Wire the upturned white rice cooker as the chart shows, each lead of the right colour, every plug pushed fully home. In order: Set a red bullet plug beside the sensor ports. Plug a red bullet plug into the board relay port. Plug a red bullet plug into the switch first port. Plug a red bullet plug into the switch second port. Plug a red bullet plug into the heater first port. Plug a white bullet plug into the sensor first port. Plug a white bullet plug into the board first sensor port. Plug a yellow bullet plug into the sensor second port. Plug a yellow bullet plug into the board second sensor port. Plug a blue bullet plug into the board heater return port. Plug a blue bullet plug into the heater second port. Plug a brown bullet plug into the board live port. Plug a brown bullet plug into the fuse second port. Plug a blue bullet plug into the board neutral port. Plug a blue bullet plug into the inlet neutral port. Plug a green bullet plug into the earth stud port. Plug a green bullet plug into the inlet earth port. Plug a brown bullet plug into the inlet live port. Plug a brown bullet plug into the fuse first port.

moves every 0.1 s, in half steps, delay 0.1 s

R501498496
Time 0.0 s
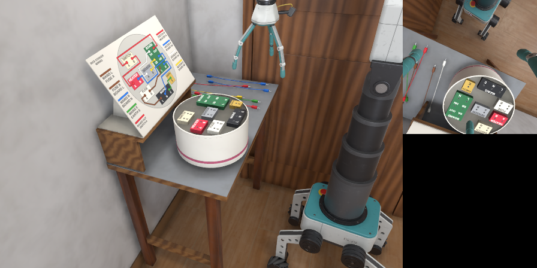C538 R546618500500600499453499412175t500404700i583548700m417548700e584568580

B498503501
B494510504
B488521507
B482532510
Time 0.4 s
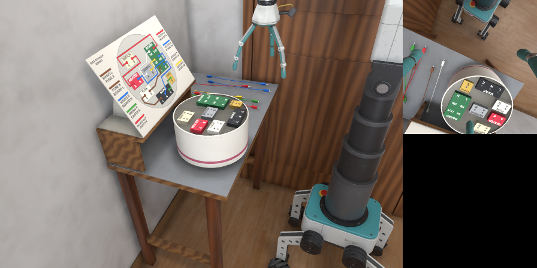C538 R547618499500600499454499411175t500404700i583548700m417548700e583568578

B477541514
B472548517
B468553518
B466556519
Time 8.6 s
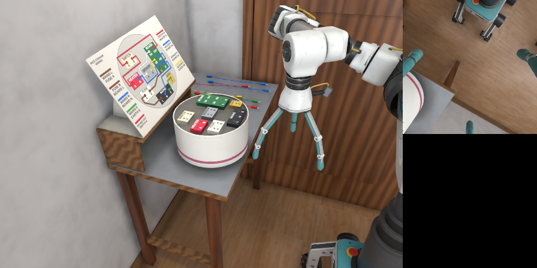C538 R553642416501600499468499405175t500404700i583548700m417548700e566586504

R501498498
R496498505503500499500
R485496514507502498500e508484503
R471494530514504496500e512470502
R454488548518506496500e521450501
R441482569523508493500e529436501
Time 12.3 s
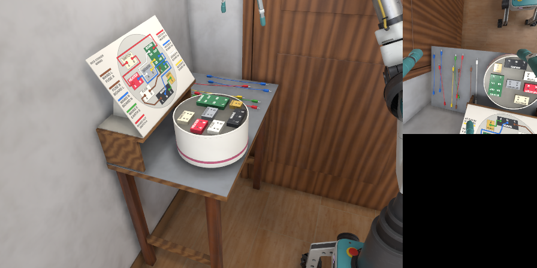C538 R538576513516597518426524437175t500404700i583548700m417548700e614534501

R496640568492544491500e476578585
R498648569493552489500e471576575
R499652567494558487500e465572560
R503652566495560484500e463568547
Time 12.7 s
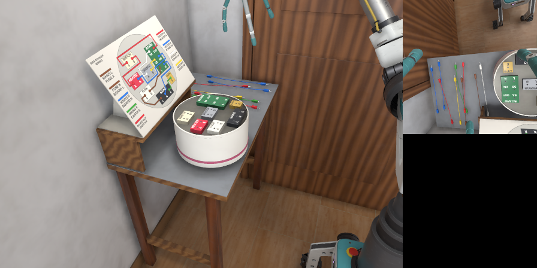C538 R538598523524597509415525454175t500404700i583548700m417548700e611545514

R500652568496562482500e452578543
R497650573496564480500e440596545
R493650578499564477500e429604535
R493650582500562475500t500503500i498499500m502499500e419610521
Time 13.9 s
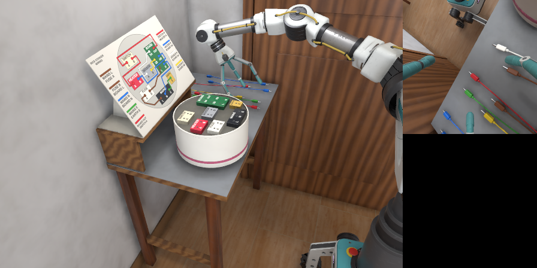C538 R540673551551582473426558535132t500428700i563537700m437537700e582595526

R514544490t500511500i490494500m510494500
Rt500511500i490495500m510495500
R504504495t500511500i490495500m510494500
Rt500511500i490494500m510494500
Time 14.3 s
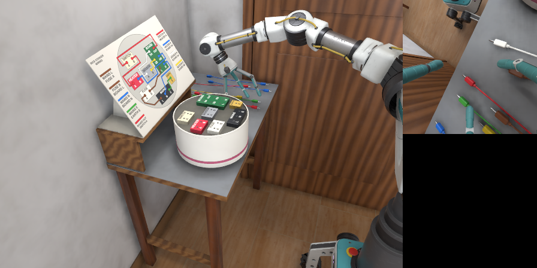C538 R543684550551581472428559537103t500443700i551529700m450529700e584599528

Rt500512500i490494500m510494500
Rt500512500i490494500m510494500
Rt500512500i490494500m510494500
Rt500511500i489494500m511494500
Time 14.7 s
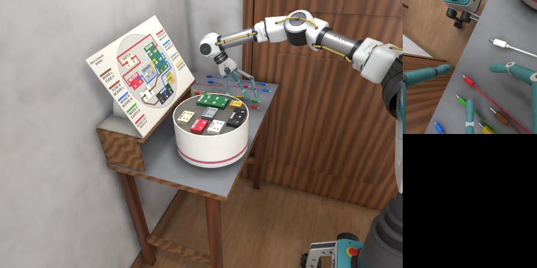C538 R543684550551581472428558537073t500459700i538522700m462522700e584599528

R505494497t500506500i495497500m505497500
Rt500503500i495497500m505497500
Rt500508498i491495498m509495498
Rt500501500i498499500m502499500
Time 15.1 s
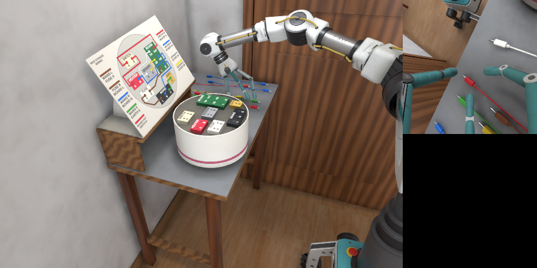C538 R543684550551581472428558537053t500468700i529517700m471517700e584599528

hold
hold
R511506499t500507500i494497500m506497500
R521518501t500512500i489494500m510494500
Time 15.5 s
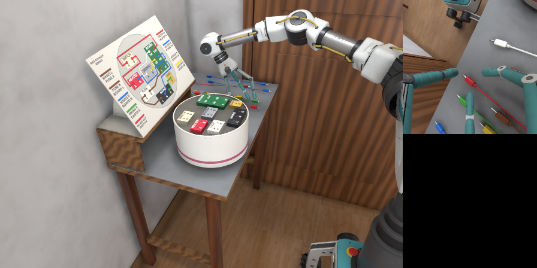C538 R543684550551581472428558537047t500470700i526515700m474515700e584599529

R533530507502500501500t500505499i494496499m506496499
R541536510t500501500i499499500m501499500
R535538510t500501500i499500500m501500500
R526536505t500506499i493496499m506497499
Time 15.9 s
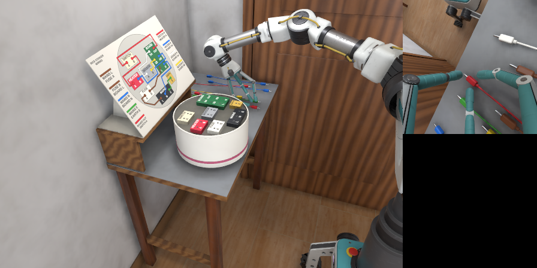C538 R547688551551581472428558537030t500478699i518511699m482510699e588600531

R515530501t500502500i498499500m502499500
R509522497t500504500i496498500m504498500
R506512496t500503501i497498501m503498501
R504508495t500504500
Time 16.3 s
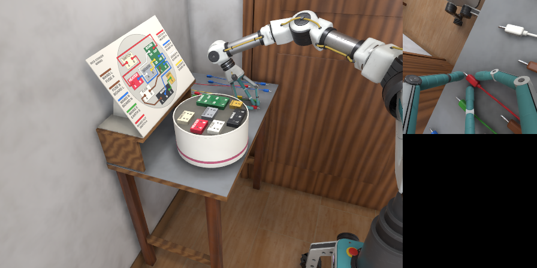C538 R550694552551581472428558537022t500482699i515508699m485508699e590602533

Rt500505500i496499500m504499500
Rt500502499i497500499m503500499
Rt500505498i493498498m508498498
R504504495t500509496i488495495m513495495
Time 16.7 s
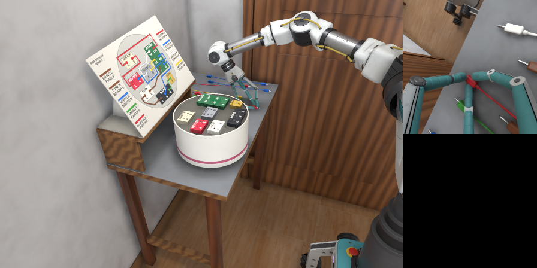C538 R550694552551582473428558538012t500487699i511504699m488504699e590602533

Ri487495495
hold
R503498497m513496496
R501492496
R501476496
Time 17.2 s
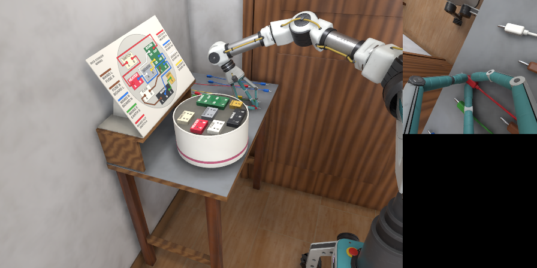C538 R550695552551581473428558538008t500490698i510503698m489503698e590602533

R499456497
R496434499e492478491
R494424500e487474487
R494440500
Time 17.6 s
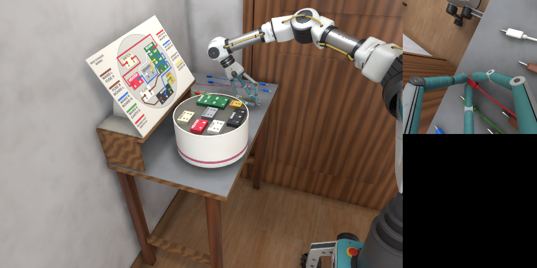C538 R550690552551582472428558538008t500490697i510503698m490504698e591600534

hold
R501486498t500505499i487496496m514496495
R501494496
hold
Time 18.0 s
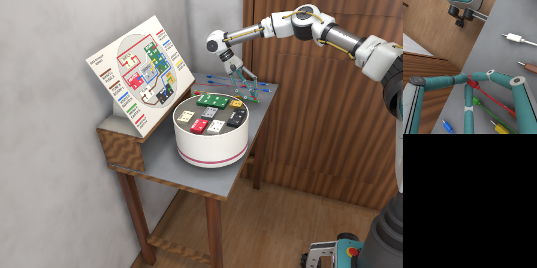C538 R549683552551582472428558538008t500490697i510503698m490504698e591596532

hold
Rt500504499i486496495
hold
R499492497504502501500t500508497i480493492m519492492
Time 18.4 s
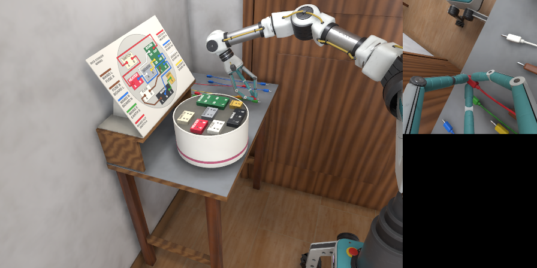C538 R549682552551582472428558538008t500491698i510504698m490504698e591596532

R493482502511502504500t500508497i479493491m521492491
R483470507520504509500i478493491m522492491
R475456513531506515500t500506498e527470509
R465442518540510520500e534464511
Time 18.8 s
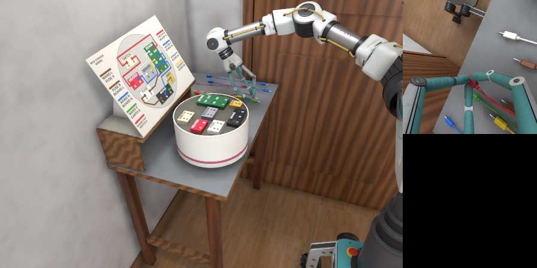C538 R547680554548585478427553542005t500494697i509503698m490503698e592594533

R452430522543510523500m523493490e528460505
R439418526544512525500t500505498e511452491
R428406531544512527500i477494490e499456485
R425396529543512529500m523494490e500462487
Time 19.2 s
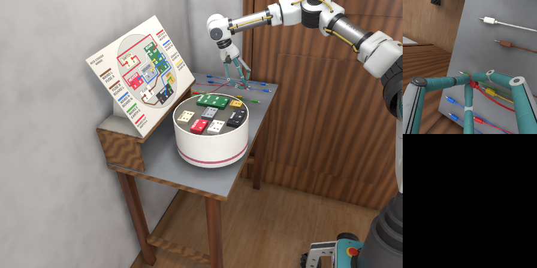C538 R539671558538592494425535556005t500494697i509503698m490503698e597586534

R426388526542512531500t500504499e498466489
R435388512540512530500i478495491m523495491e510462489
R448392493540512532500e523454493
R468402470539512534500i477495491e542458506
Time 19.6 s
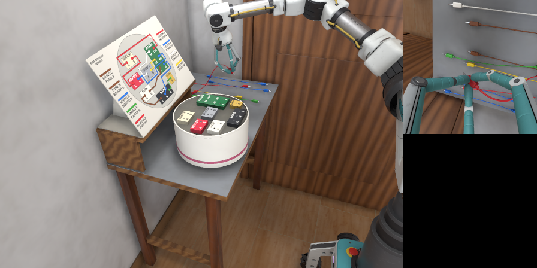C538 R524653565521596517426504567005t500494697i509504698m490504698e598579532

R488416447538512536500e563470519
R508428425536512537500e576478526
R526440403534512537500i477496491m523495491
R536452381533512539500t500503500
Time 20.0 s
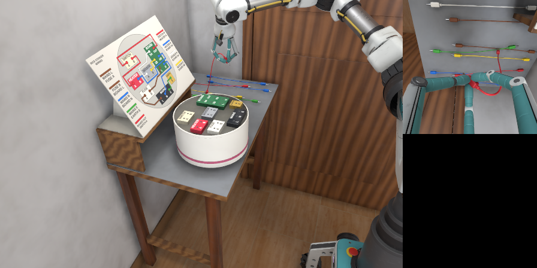C538 R521639558503593537433474570005t500494697i509504698m490504698e608572534

R540466362532510538500m523496491
R533480345531510540500e523476495
R522494334528510541500t500502499e488470479
R507504334528510541500e453466463
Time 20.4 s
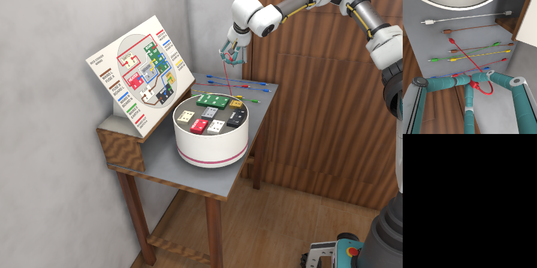C538 R525633536486583555446447566005t500494697i509504698m490504698e618568535

R492508341526508542500e427466448
R471508353524506542500m524496490e405468432
R446504366519504536500t500501500e390474419
R426502380514502528500e388474405
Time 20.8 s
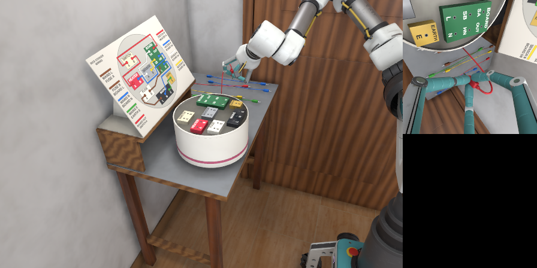C538 R523634515472569566462429559005t500494697i509504698m490504698e607561527

R413500395507502517500i476496490e397476400
R417502409
R428504419t500501500
R442522428
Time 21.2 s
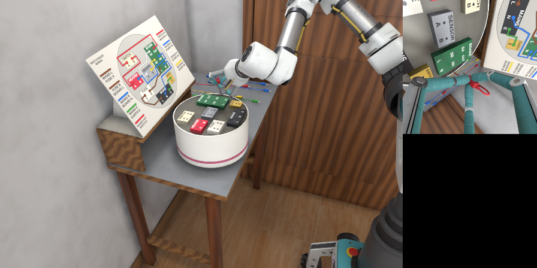C538 R507634495465561571472421554005t500493697i509504698m490504698e589557511

R456548437500498500500
R465564446
R475568456e448534461
R483552469e462530475
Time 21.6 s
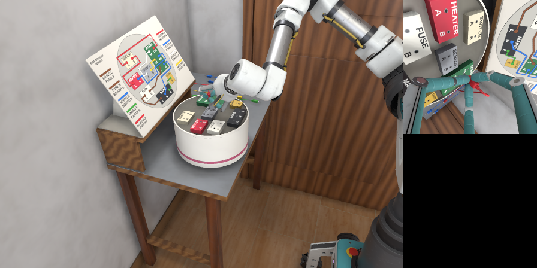C538 R500642485465561571472421554005t500493697i509504698m490504698e578560501

R494528481e479518487
R499510491e492508497
Re499502502
hold
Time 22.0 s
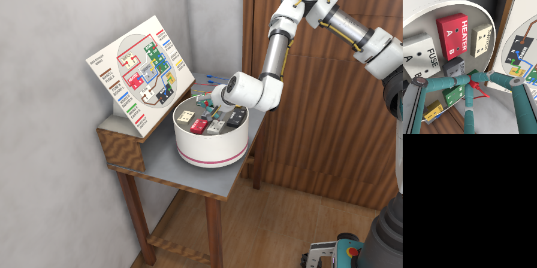C538 R498647482465561571472421554005t500493697i509504698m490504698e573564497

hold
hold
hold
Rm524497490
hold
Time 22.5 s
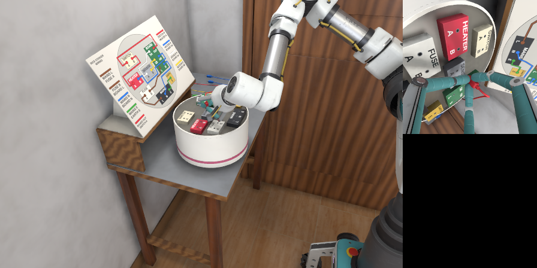C538 R498647482465561571472421554005t500493697i509504698m490504698e573563497

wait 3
R503498499499500497500
R503498499497500495500
R505500497492500491500
R505500497491500490500
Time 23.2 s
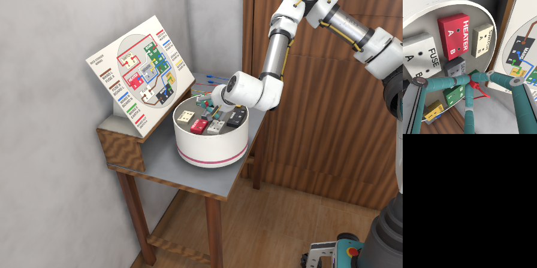C538 R498647482465562571471422555005t500493697i509504698m490504698e574563498

R505504497
R505508497
R503512497499500497500
R501512498
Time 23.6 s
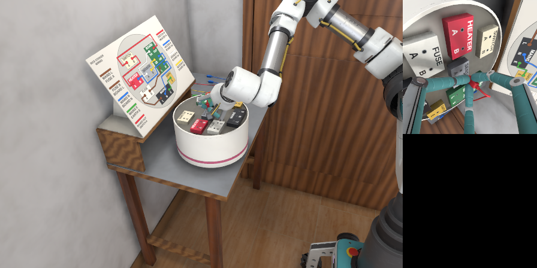C538 R499649482468566568468425558005t500493697i509504698m490504698e574564499

R501510498
R501508498
R501508498
R501510498i476496490
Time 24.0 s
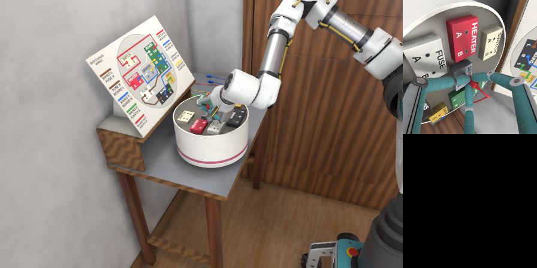C538 R499651482469567568467426558005t500494697i509504698m490504698e574565500

R501510498
hold
hold
hold
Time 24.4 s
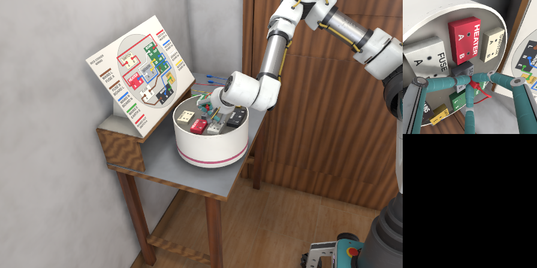C538 R499652482469567568467426558006t500494697i509505698m490505698e573566499

hold
R503498499i485497495m515497495
R503496499i497499499m503499499
Rt500499500i501500500m499500500
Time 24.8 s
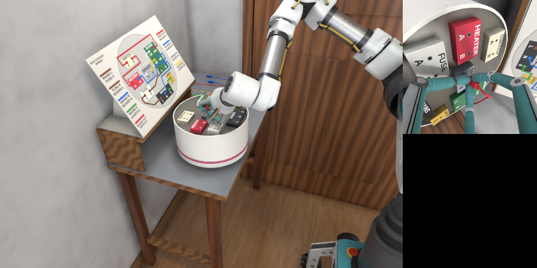C538 R499652482469567568467426558006t500494697i509505698m490505698e573566499

R501494498t500498500i501501500m499501500
R501488496t500497500i501501500m499501500
R501480496t500497500i501501500m499502500
R503474497t500493501i504503500m496503500
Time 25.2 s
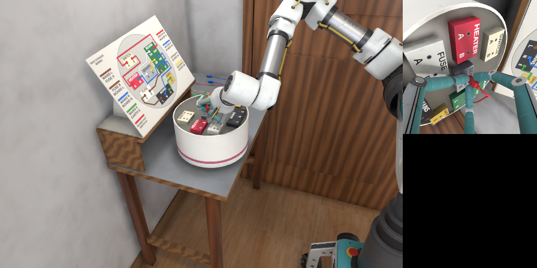C538 R499651482469567568467426558011t500492697i512506699m487506699e573566500

R503470499t500492501i504503500m496503500
R501470498t500493502m497502501
R501472498
R501480496t500498501i501500501
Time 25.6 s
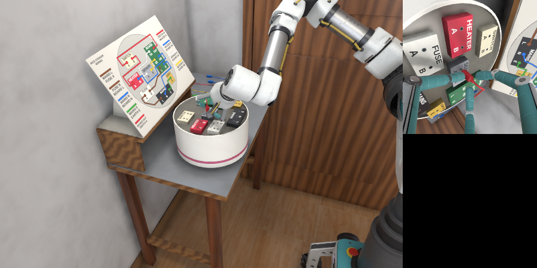C538 R499647482469567568467426558024t500483699i516509699m483509699e575564500

hold
Rt500499500
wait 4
R501498498
hold
hold
R504472487e504488493
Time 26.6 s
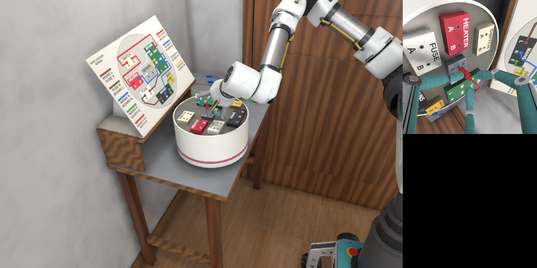C538 R499645482469567568467426558025t500481699i517509700m483509700e575563500

R510446484499496497500e518472496
R522436516493478483500
R536448563487456464500
R540474600482434452500
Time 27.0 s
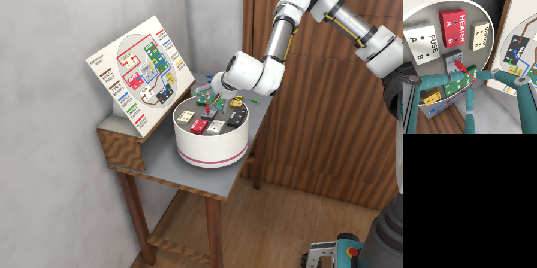C538 R500639481468568566463427558025t500481699i517509700m483509700e578559500

R539494615479420449500e630538647
R535506609479412451500e633554638
R531508603477406456500e624562615
R528510600477404463500
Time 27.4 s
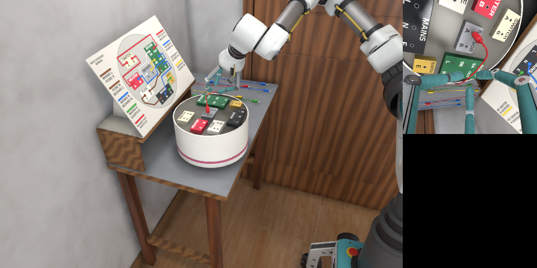C538 R507638499467585540421452537025t500481699i517509700m483510700e599563524

R526508599477400469500t500497500i502502500m498501500
R528508600478398478500t500492500i507504500m493504500
R528508598478398484500t500487500i512507500m489507500
R529512596477398492500t500484500i514508500m486508500e560566541
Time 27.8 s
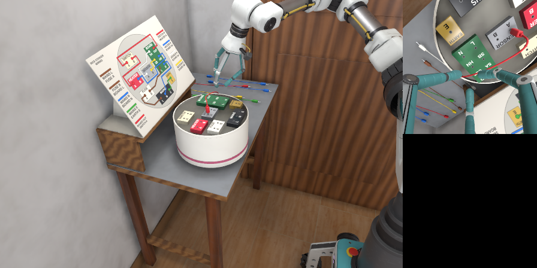C538 R511641514469595509405469492037t500475700i521512700m479512700e617575539

R527516596475398498500t500484500i515509500m485509500e541556529
R527522596473396506500t500484500i515509500m485509500e522556522
R525532595473398512500t500488500m489506500e499554516
R524556586470400520500e480560510
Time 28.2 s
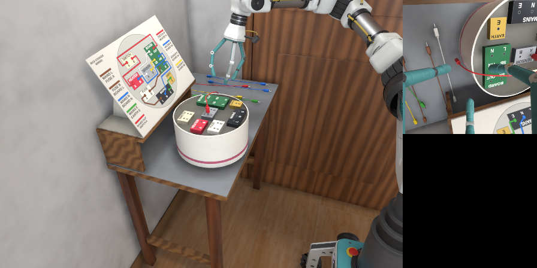C538 R515643527473594481420467450075t500456700i538522700m462522700e626585544

R518578572470404526500t500498500e456560504
R512598546472416526500e449564500
R505604523479434525500e446558497
R504594506486460516500
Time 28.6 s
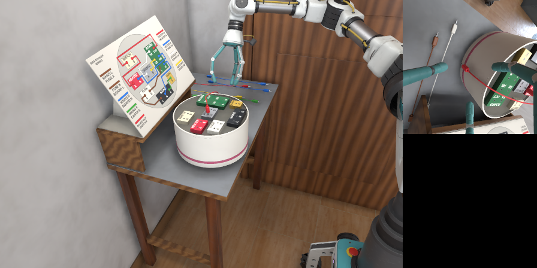C538 R518657539482584449465446423088t500450700i543525700m457525700e622595546

R503572499494480511500
R501544496
hold
hold
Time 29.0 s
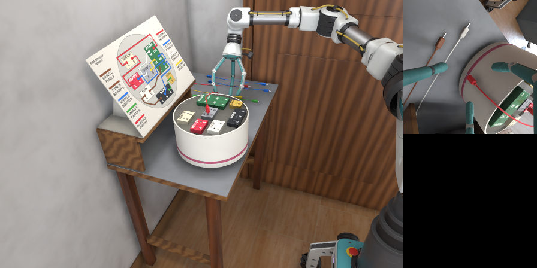C538 R519668539484581443479441422088t500450700i543525700m457525700e618601546

hold
hold
R493504489501500498500t500503500i498498500m503499500
R482512479499502496500t500508500i493496500m507496500
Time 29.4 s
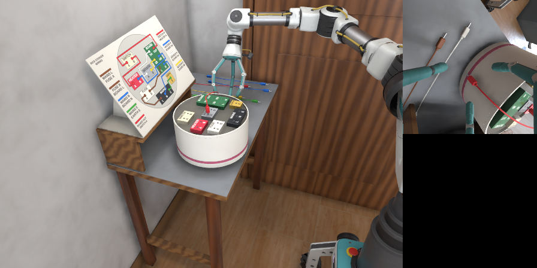C538 R519669539484581444479441422087t500450700i543525700m457525700e618602546

R467524466498502493500t500512500i490494500m510494500
R460532457496502492500t500512500i489494500m510494500
R463534454496502492500t500512500i489494500m511494500
R473532455t500512500i489494500m511494500
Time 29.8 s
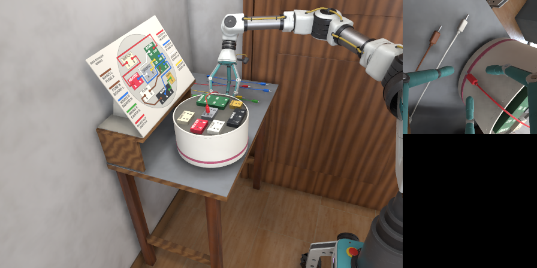C538 R513673534486581443476441423061t500464700i532518700m468518700e612603544

R485524463t500512500i489493500m511494500e475508492
R493514470t500512500i489493500m511494500
R496506480500500500500t500512500i489493500m511494500
R499502485t500512500i489494500m511494500
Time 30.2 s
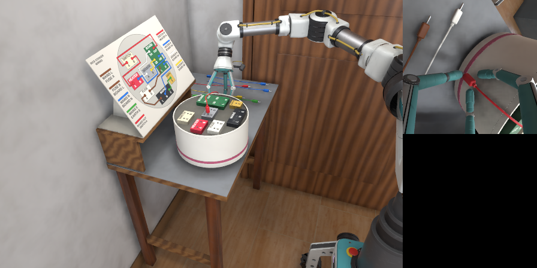C538 R510678528487580442475441423028t500480700i517510700m482511700e608604543

Rt500505499i493497498m506496498
Rt500502500i498499500m501499500
Rt500504499i494497498m505497498
R503498499t500510497i487493495m513493496
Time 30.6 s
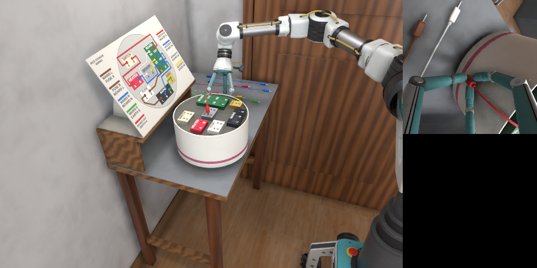C538 R510678527488580442475441424013t500487699i511506700m488506699e608604543

Rt500515494i480489491m520489492
Rt500515494i478488490m522488490
R503494497
R503490497t500511496m522489490
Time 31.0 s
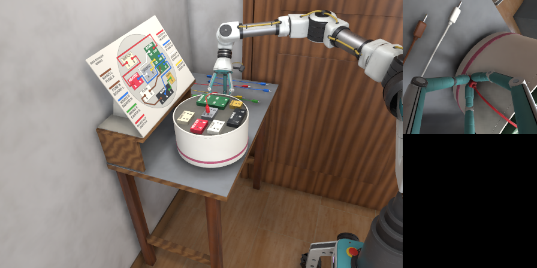C538 R510678527488580442475441424006t500493698i509504699m490505699e608604543

R503476499t500505499i479495492m521493492
R499460502t500504499i480496492m520495492
R501442504t500504499i480497493m520495493
R503436503t500502500i481499494m518496494
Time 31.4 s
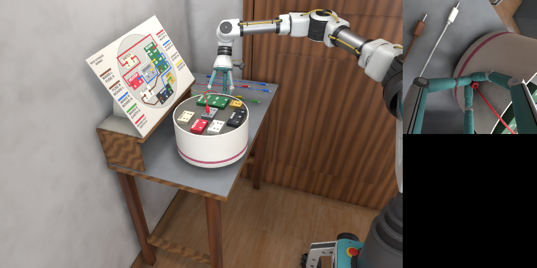C538 R510675527487580442475441424003t500497697i509502699m490503699e608604543

R504450501t500501500i482499494m517497494
Rt500499501i484500495m516498495
R501488498t500496502i487501496m513499496
Rt500495502i489501497m511500497
